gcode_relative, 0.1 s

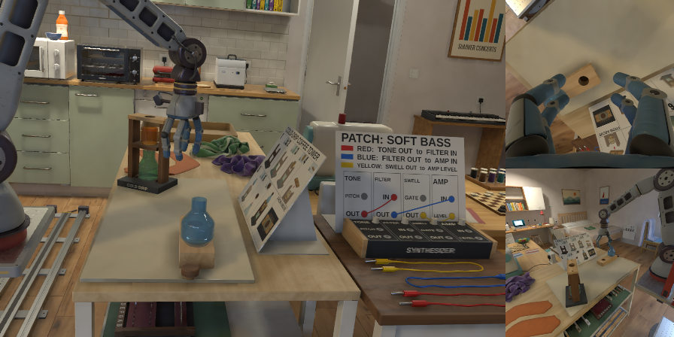R 722 167 232, -1 1 -100, 52 85 0, 70, tips 18 -43 146, 18 43 147, -18 43 147, -18 -43 147. Base. Camera 663 -1099 547, 19 95 -27, 98 -17 8

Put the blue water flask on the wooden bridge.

G91 G1 X4.5 Y-23.3 Z-5.3 A0.0 B0.0 C0.0 S70.1
